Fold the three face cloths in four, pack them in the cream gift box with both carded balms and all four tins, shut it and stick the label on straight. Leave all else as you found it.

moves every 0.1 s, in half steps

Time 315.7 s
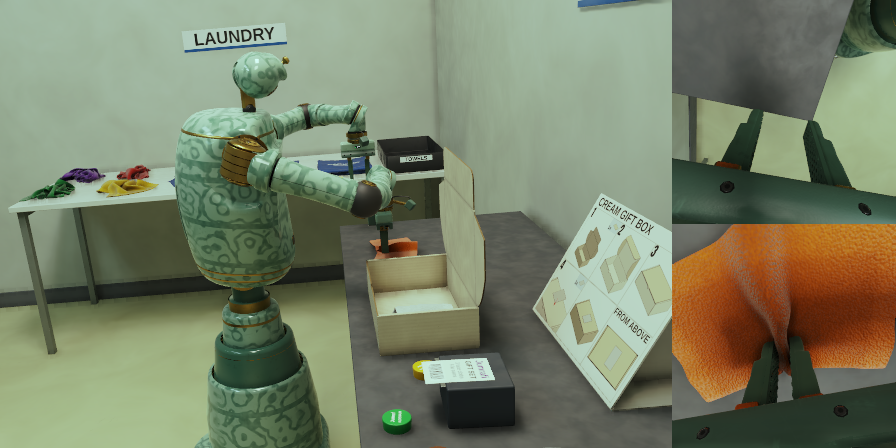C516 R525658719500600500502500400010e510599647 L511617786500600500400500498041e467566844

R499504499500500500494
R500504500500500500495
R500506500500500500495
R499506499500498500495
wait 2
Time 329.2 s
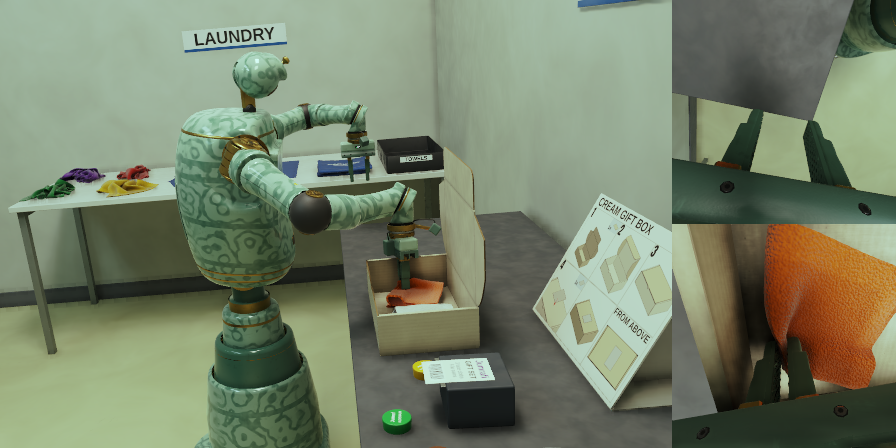C516 R532654633500599488522488403009e479589589 L511617786500600500400500498041e467566844

hold
hold
hold
R500498500500500500510
R500496500500500500517
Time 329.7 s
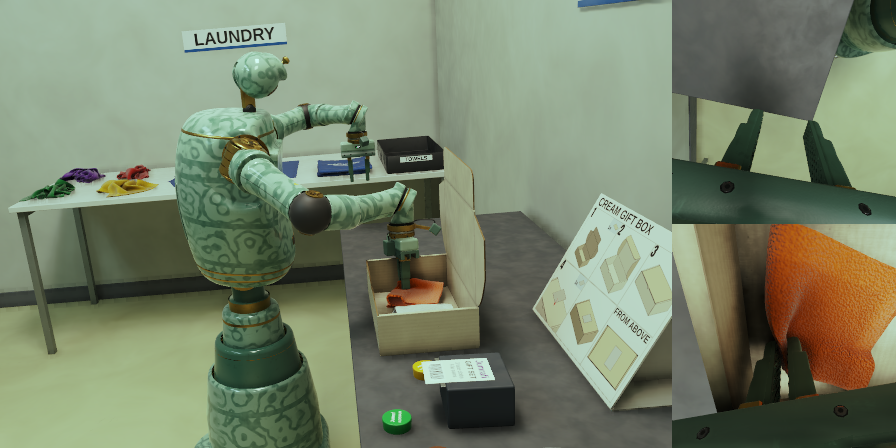C516 R532654633500599488524489403012e479589589 L511617786500600500400500498041e467566844

hold
R500498500
R500498500
hold
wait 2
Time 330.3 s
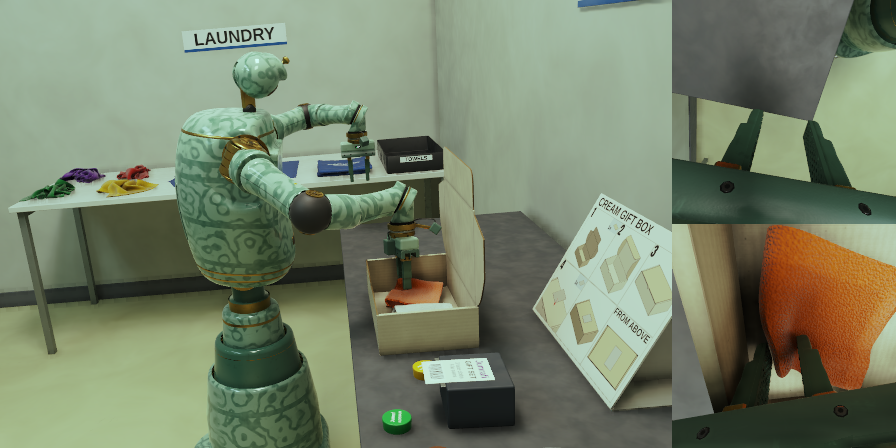C516 R532653633500599488524489404026e479589589 L511617786500600500400500498041e467566844

R500482506
R498464510500500500505
R498452510501502499500
R497448503501504499505
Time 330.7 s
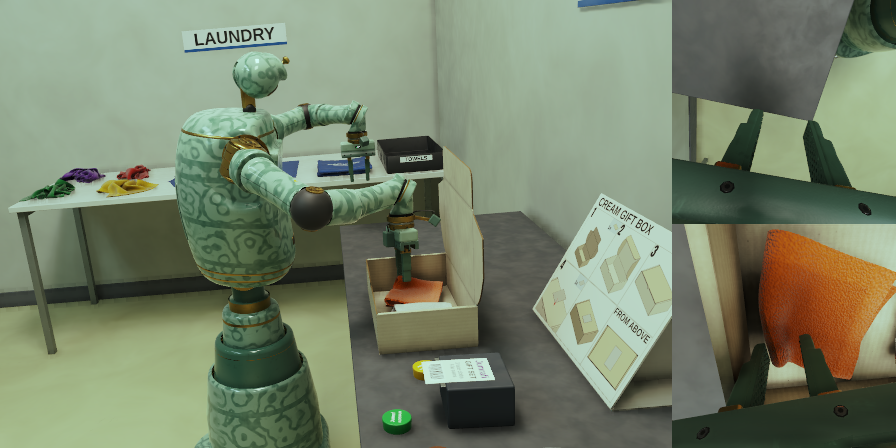C516 R532647634500599489523489403031e480587589 L511617786500600500400500498041e467566844

R496442496504510499500
R493438490507514499508
R489438483509514498500
R488440478507514499509
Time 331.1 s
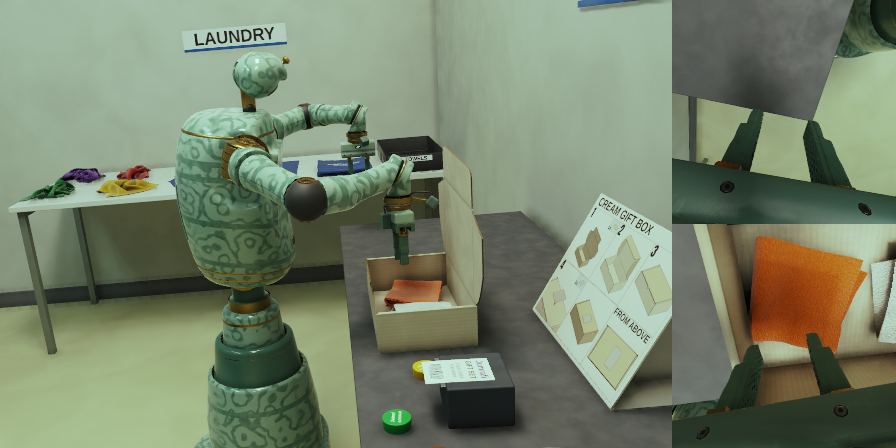C516 R530634632501600493515493401044e477581586 L511617786500600500400500498041e467566844

R486444473506514500500
R484450468506512500507
R483458464506508500500
R482462462504508502506
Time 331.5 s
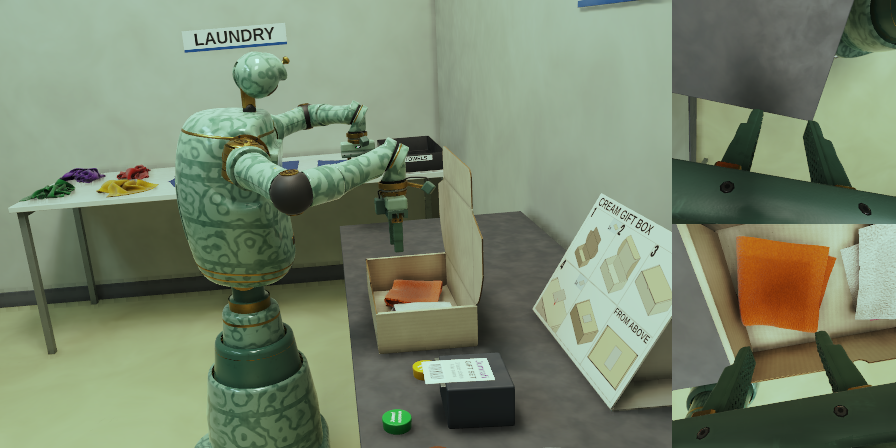C516 R527624626501600498507498400060e470575582 L511617786500600500400500498041e467566844

R482468462503508500500
R484474465503506500500
R490484477
hold
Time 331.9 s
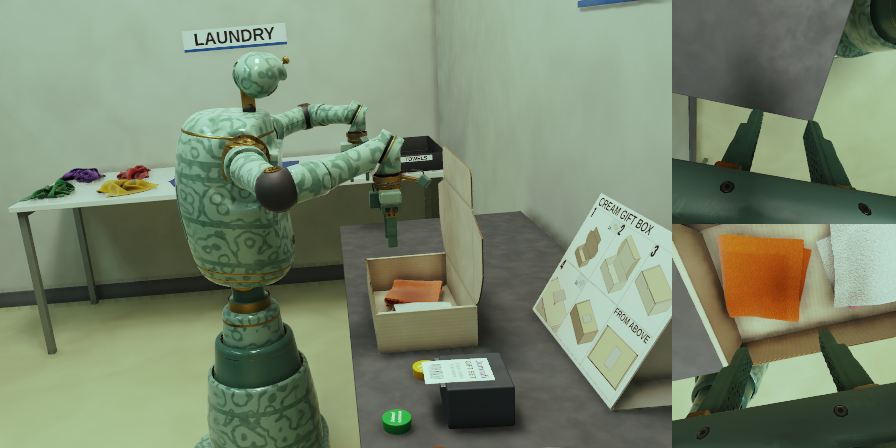C516 R524618619501600500503500400066e464573579 L511617786500600500400500498041e467566844

hold
hold
hold
R511514506500506500500
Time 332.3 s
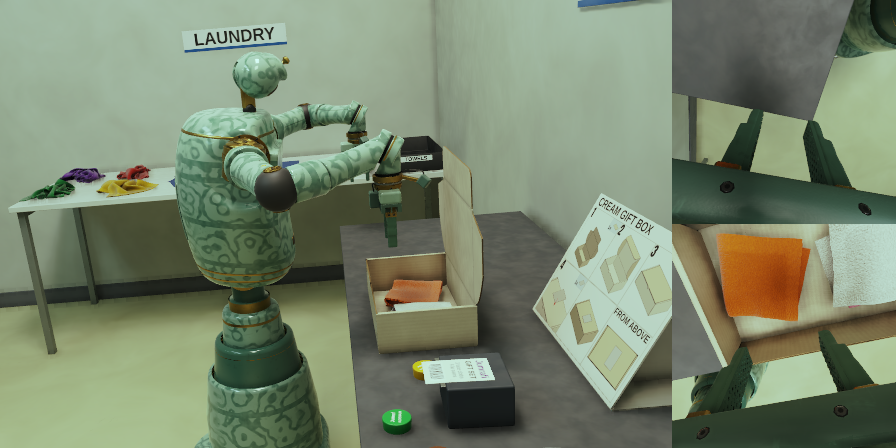C516 R524618619501600500503500400066e464573579 L511617786500600500400500498041e467566844

R525530512500512500497
R533542516500516500500
R533546516500518500500
R531550515500518500500
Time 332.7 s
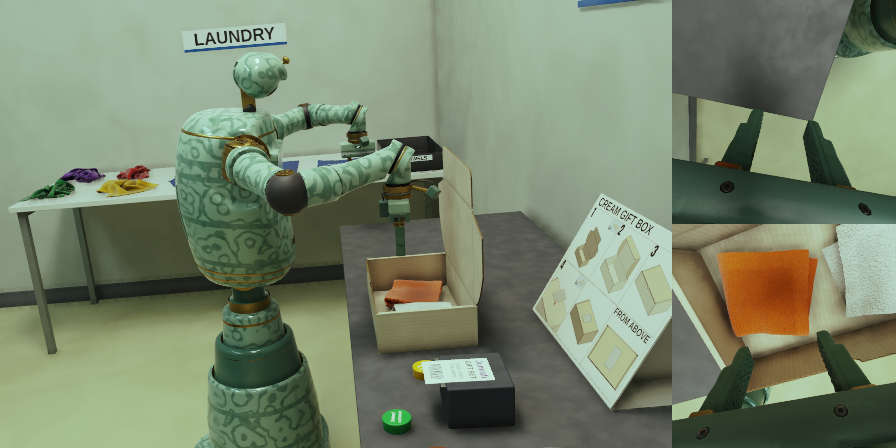C516 R530626622500600500492500400063e470576582 L511617786500600500400500498041e467566844

R528556512500518500497
R525562510501518499500
R521564508501514499500
R515560508499510499500
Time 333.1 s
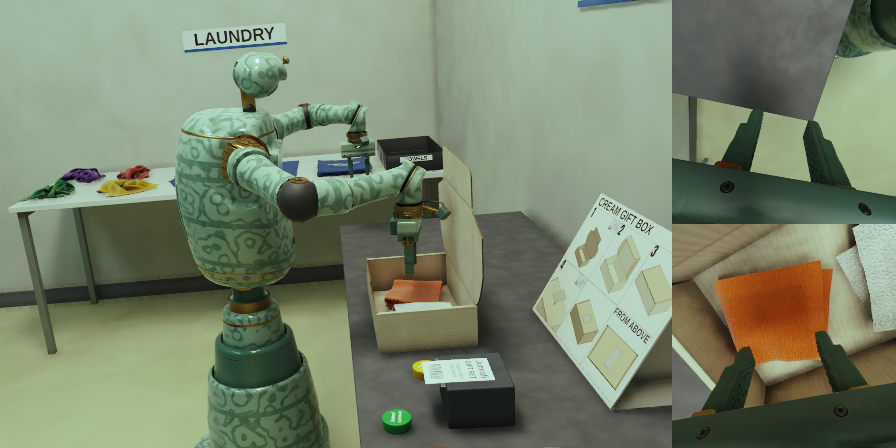C516 R536639624499600500480500402060e475581585 L511617786500600500400500498041e467566844

R511556506499506499500
R508552503501504499500
R504546502501504499500
R500528500
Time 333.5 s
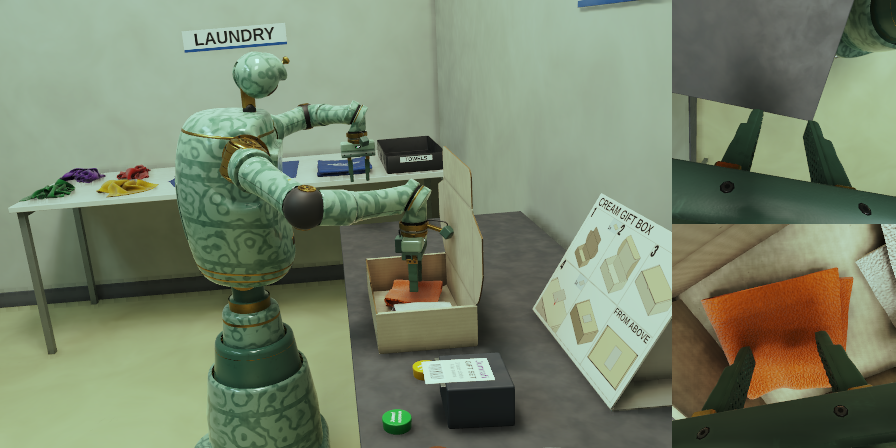C516 R538651625500600500476500403060e477586587 L511617786500600500400500498041e467566844

hold
R500498500
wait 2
R500500500
hold
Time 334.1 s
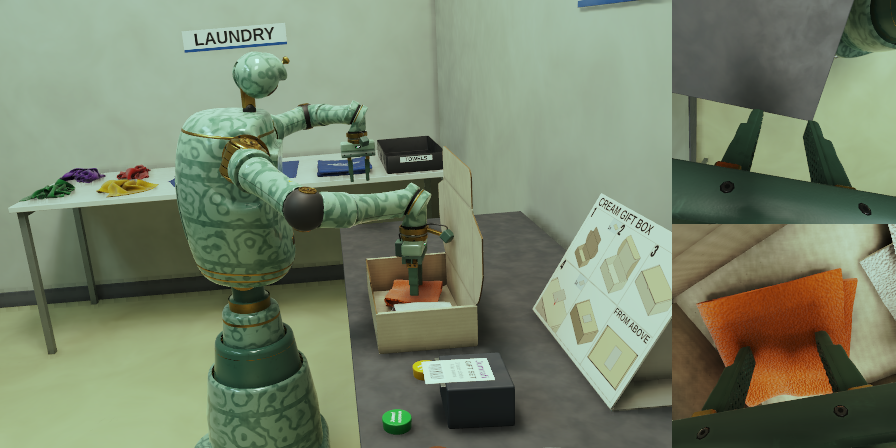C516 R538652625500600500475500403060e476587587 L511617786500600500400500498041e467566844

R499502499
R499502499
R500502500
R499502501
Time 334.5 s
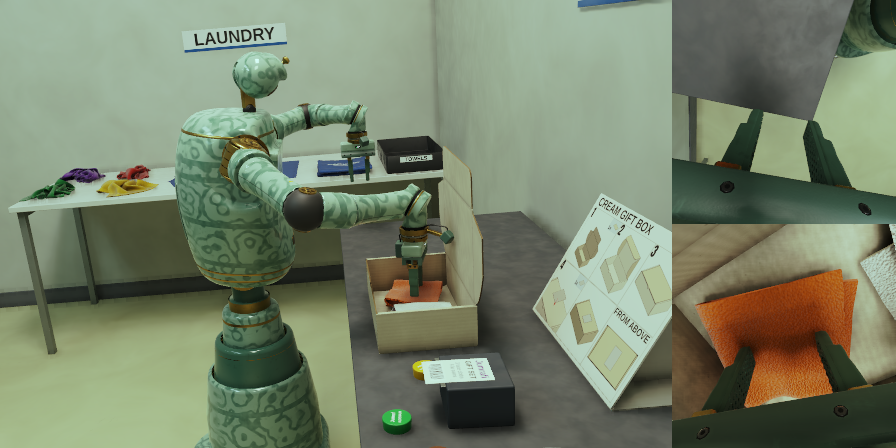C516 R538652625500600500475500403060e476587587 L511617786500600500400500498041e467566844

R499504501
hold
R500502500
R500502500
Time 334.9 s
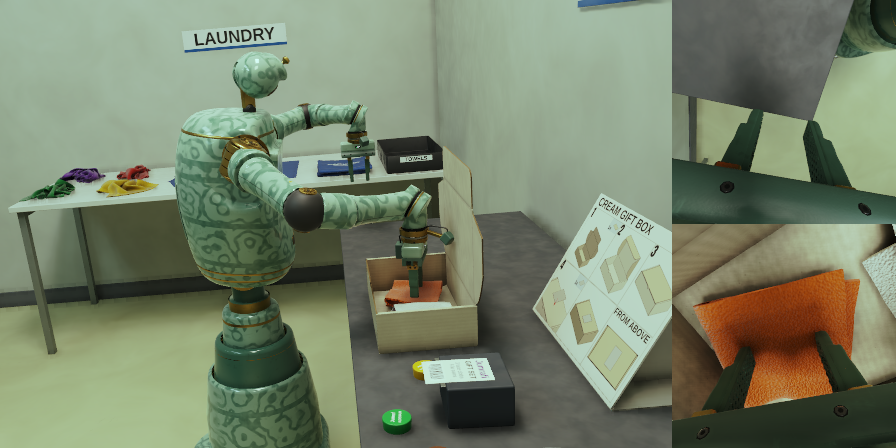C516 R538653625500600500475500403060e477587587 L511617786500600500400500498041e467566844

R497502500
R497502500
R500502500
R500502500
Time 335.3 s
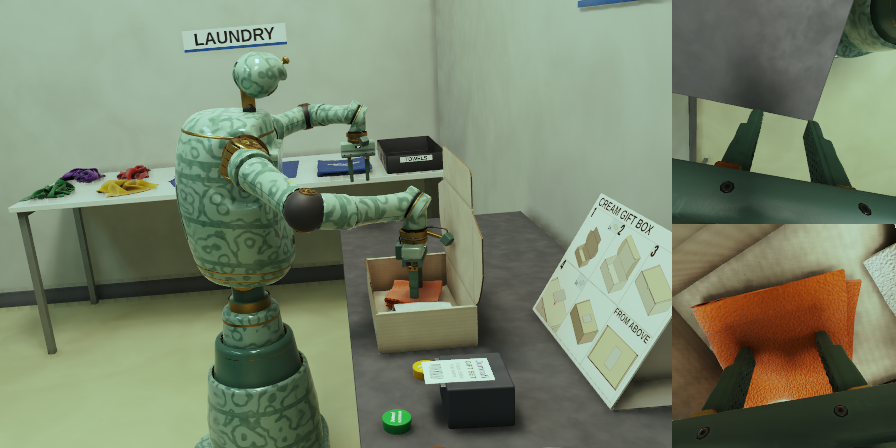C516 R538654625500600500475500403060e476587587 L511617786500600500400500498041e467566844

hold
hold
R500502500
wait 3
R500500500500498500500
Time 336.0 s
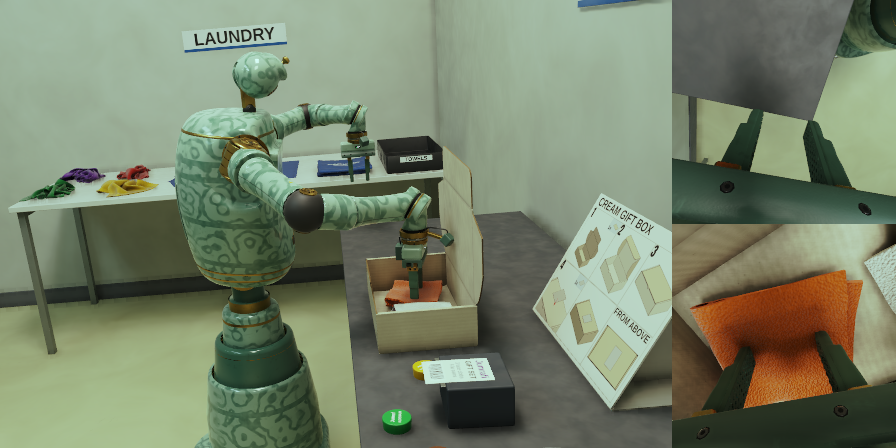C516 R538654625500600500475500403060e477587587 L511617786500600500400500498041e467566844

R501500499500494500500
R501502499500490500500
R501502499500488500500
R504502499500488500500
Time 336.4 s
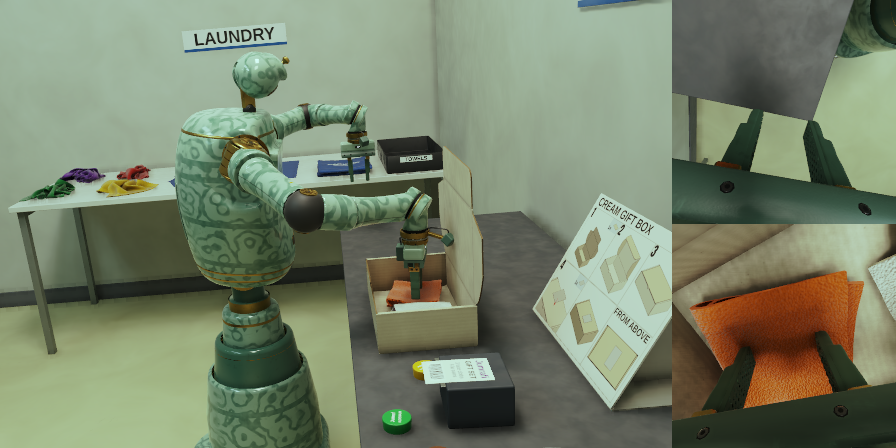C516 R538654625500600500482500402060e477588587 L511617786500600500400500498041e467566844

R504500499500486500500
R504500499499484499500
R504502499499484499500
R504502499500486500500
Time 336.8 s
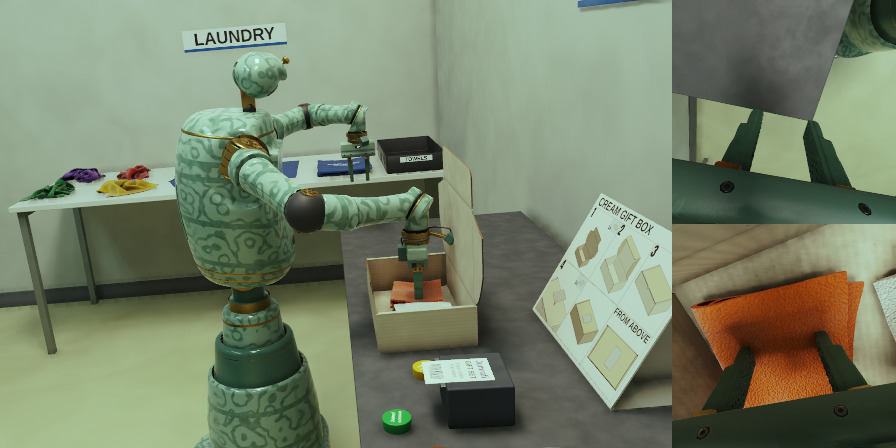C516 R539654624500600500492500400060e477588588 L511617786500600500400500498041e467566844

R504500499500486500500
R504500499500486500500
R504502499500488500500
R501502499500492500500
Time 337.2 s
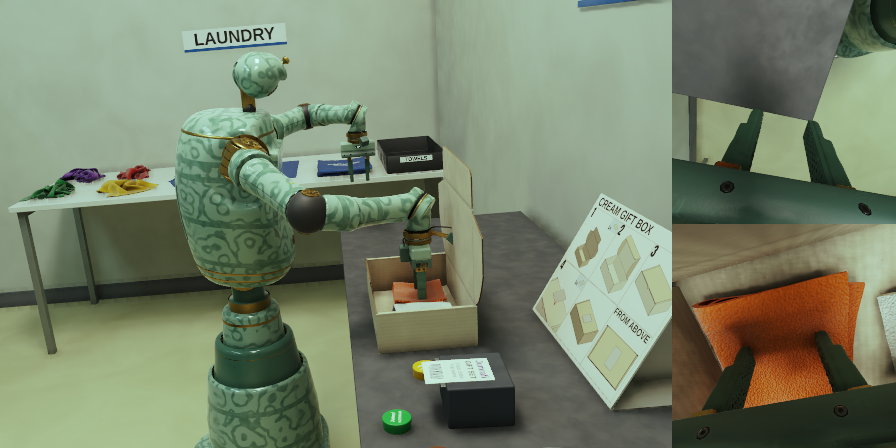C516 R540655624500600500502500400060e478588588 L511617786500600500400500498041e467566844

hold
hold
R501480499
R501460499
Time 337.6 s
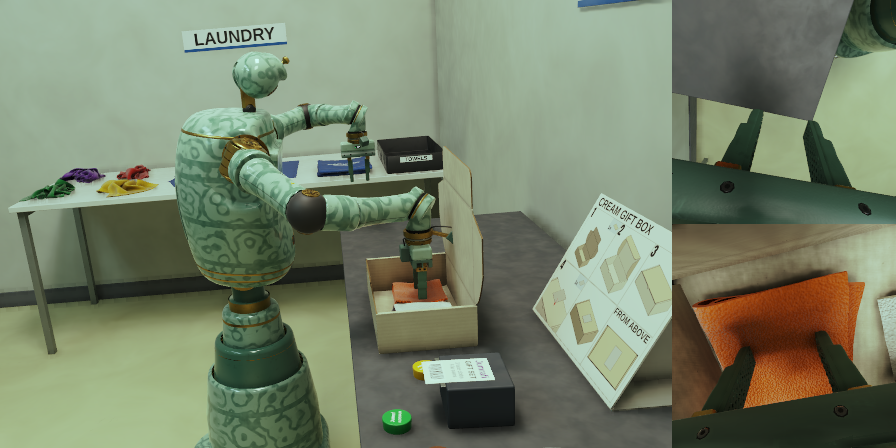C516 R541653624500600500504500400060e478588588 L511617786500600500400500498041e467566844

R501448499
R500444500
R497442500
R494440497499500501504
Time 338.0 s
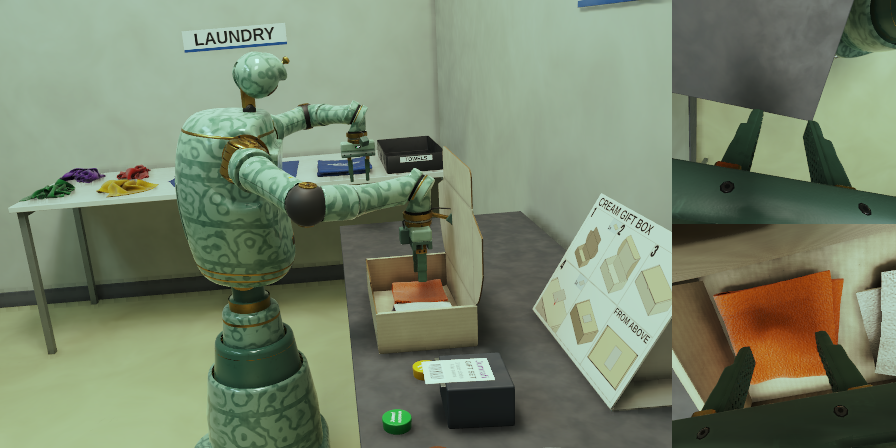C516 R541642624500600500503500400060e478583587 L511617786500600500400500498041e467566844

R486438491
R478438485500502500500
R468442480500502500503
R461446476500502500505
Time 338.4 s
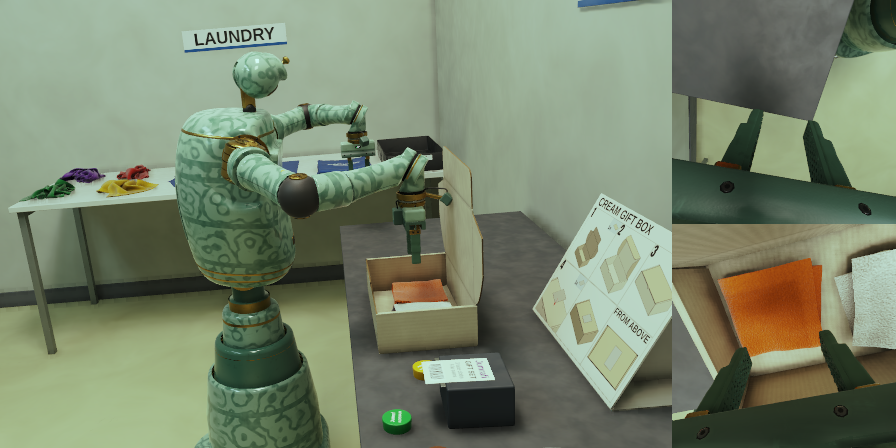C516 R536629621500600500503500400067e474578584 L511617786500600500400500498041e467566844

R457452474
R456456473
R456462473
R461470476
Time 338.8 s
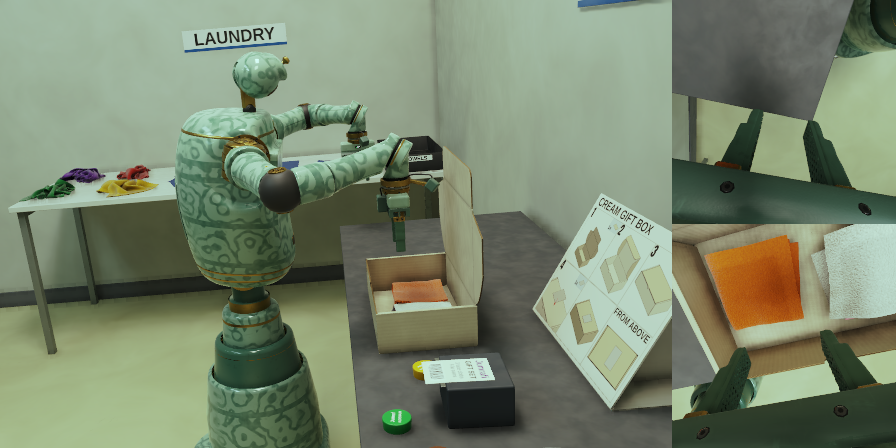C516 R527619616501600500502500400069e464573579 L511617786500600500400500498041e467566844

R475482485
hold
hold
hold
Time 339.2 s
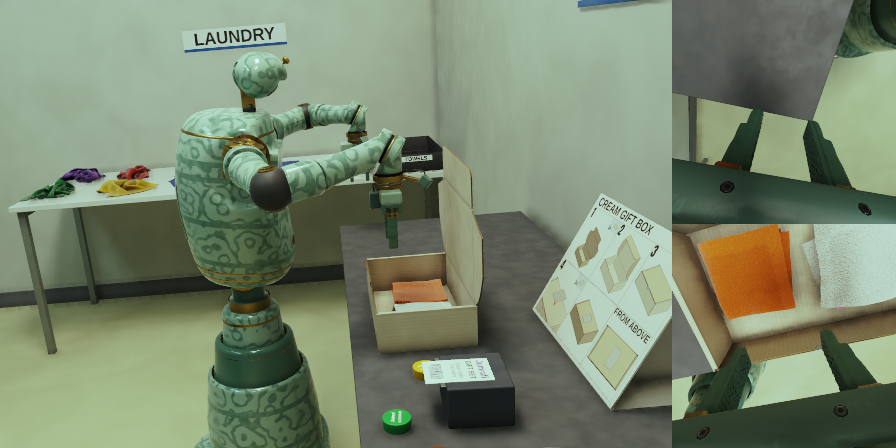C516 R524617614500600500502500400069e461572578 L511617786500600500400500498041e467566844

hold
hold
B500497500
B500491500
R500500497500502500500 B500485500
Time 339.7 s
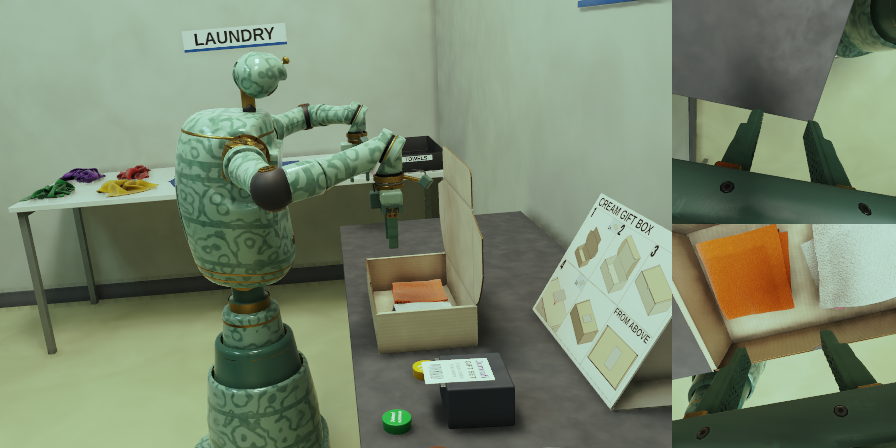C516 R524617613500600499502499400069e461572577 L511617785500600500400500498041e467566842

B499479499
B499472499
B499466500
B500461500
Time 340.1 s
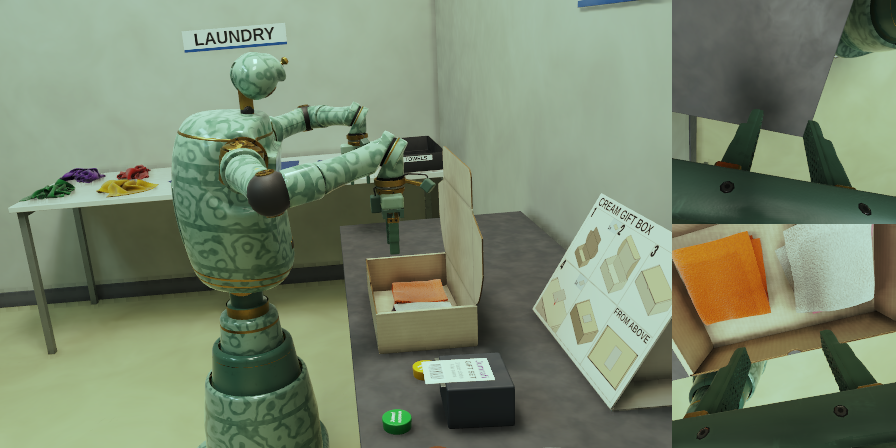C516 R524617601500600499501499400069e461572565 L511617774500600500400500498041e467566831

B499457499
B499453499
B499450499
R497500500 B499446499
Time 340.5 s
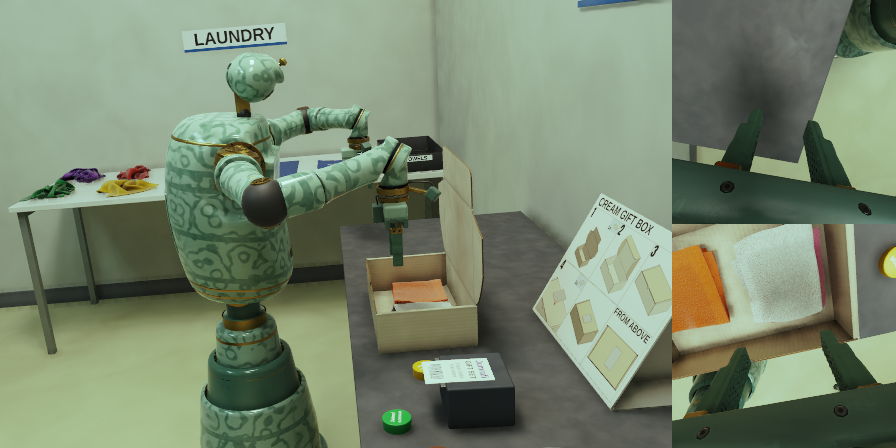C516 R524617581500600500501500400069e461572546 L511617754500600500400500498041e468566811

B499444499
B499442499
B498441499
B498441499
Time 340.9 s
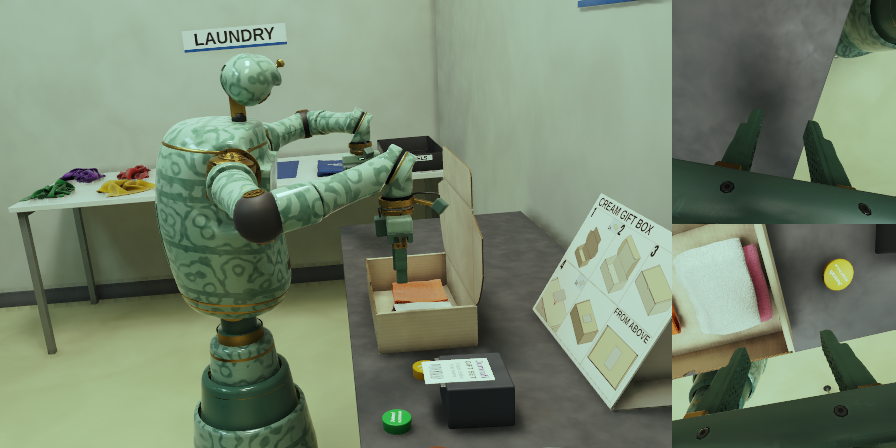C516 R524617556500600500501500400069e461572521 L512617729500600500400500499041e468566787

B499441499
B499442499
B499444499
B499447499
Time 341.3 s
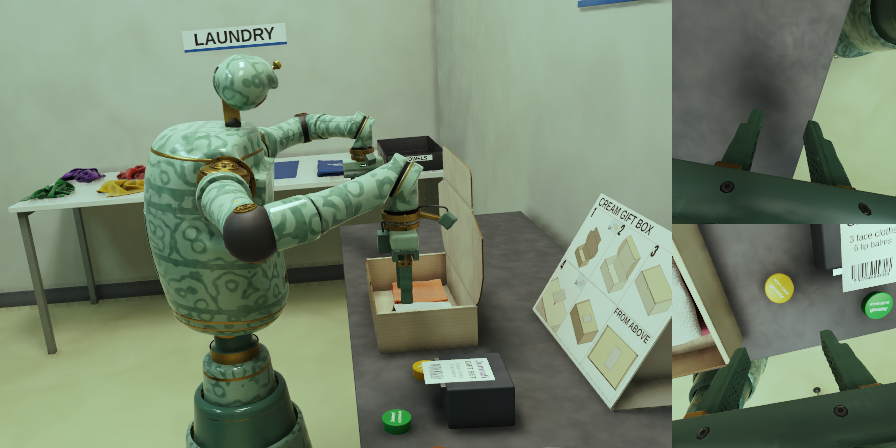C516 R524618531500600500500500400069e461572496 L512617704500600500400500499041e469566762

B499451499
B499454499
B499458499
B499463499
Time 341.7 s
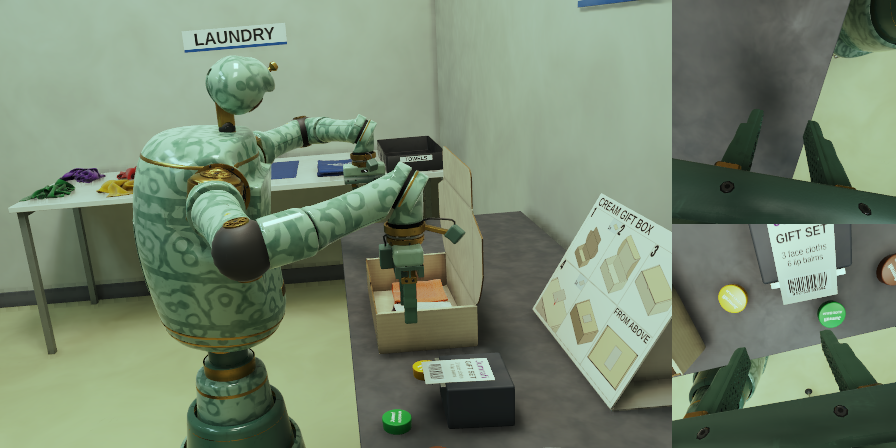C516 R523617511500600500500500400069e460572477 L512617684500600500400500499041e469566742

B499469500
B499474500
B500480500
B500487499
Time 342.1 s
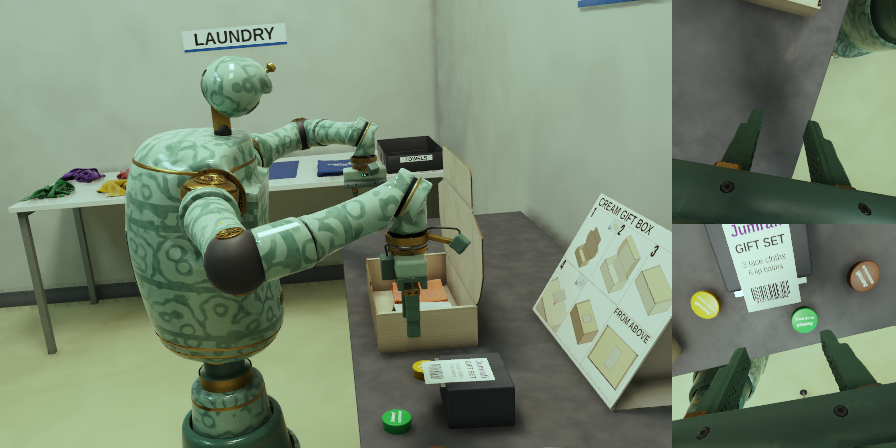C516 R523617500500600500500500400069e460572465 L512617672500600500400500499041e469566731

B500494500
hold
hold
hold
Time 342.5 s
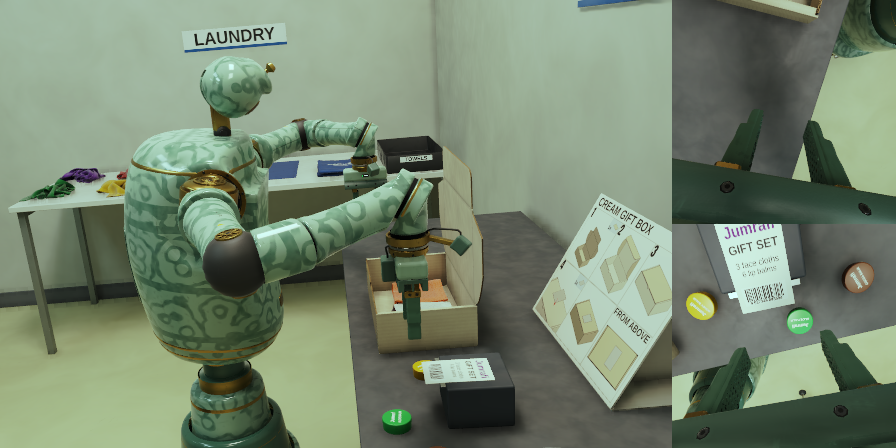C516 R523617499500600500500500400069e460572464 L512617671500600500400500499041e469566729

hold
hold
hold
R500498506 L498498504500500500497
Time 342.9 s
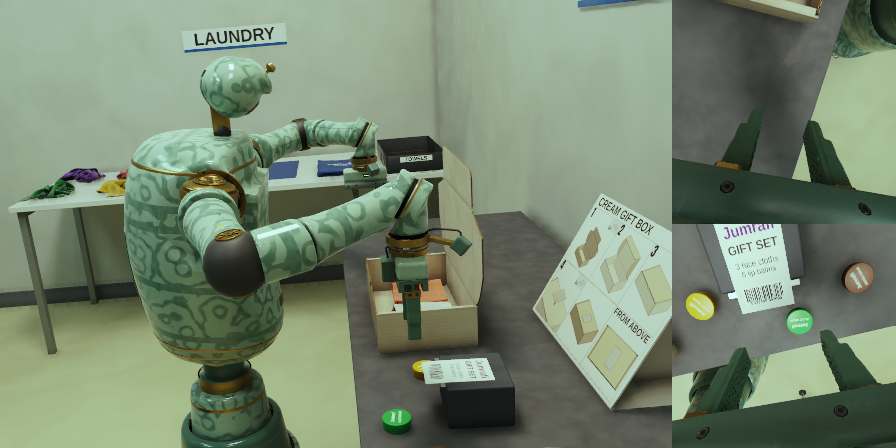C516 R523617499500600500500500400069e460572464 L512617671500600500400500499041e469566729

R506500530 L491494522
R510504556 L481490542
R514508574500498500500 L477488554
R514510577 L478488556500500500495
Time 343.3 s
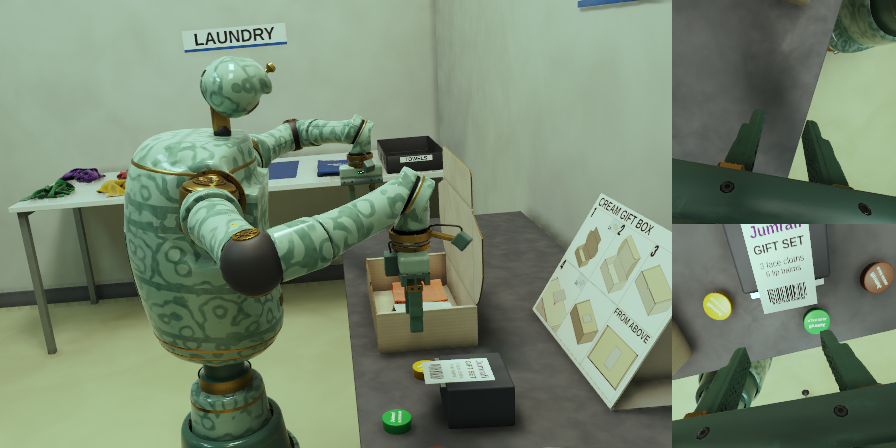C516 R525618509500600500500500400069e467573466 L509616679500600500400500499038e461567733

R514516574 L478488550500498500500
R516522570 L481490542
R516530567501498499500 L487492531
R514540560 L494496520
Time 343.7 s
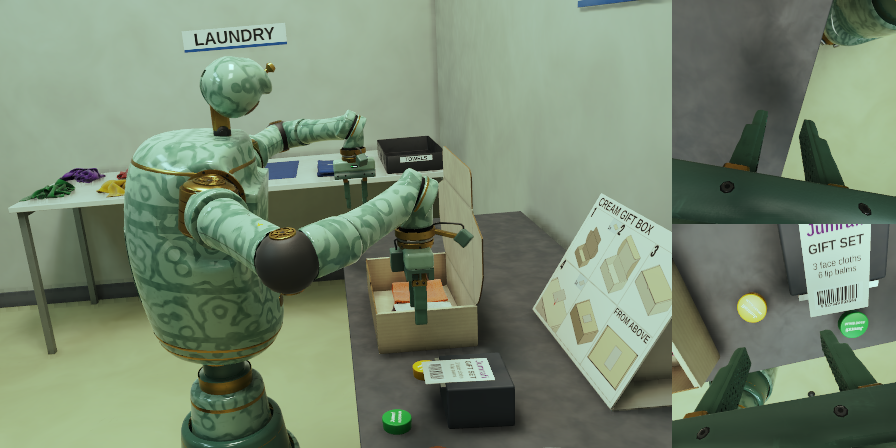C516 R529623524500600500501500400069e478576472 L506614688500600500400500498033e452568735

R512560551 L497498508
R511576544 L499498501500500500497
R509584530
R505582514
